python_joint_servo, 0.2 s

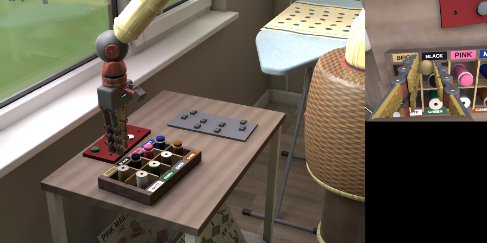R joints -33 48 25 65 -1 42 39, 623 381 841, 0 -1 -100, -10 -99 1, 23. Torso joints 294. Camera -85 1468 1541, 39 -81 -44, -90 -43 -1
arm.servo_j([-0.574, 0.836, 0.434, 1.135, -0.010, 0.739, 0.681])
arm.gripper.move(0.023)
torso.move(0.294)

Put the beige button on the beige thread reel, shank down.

arm.servo_j([-0.627, 0.835, 0.437, 1.137, 0.000, 0.736, 0.726])
arm.gripper.move(0.016)
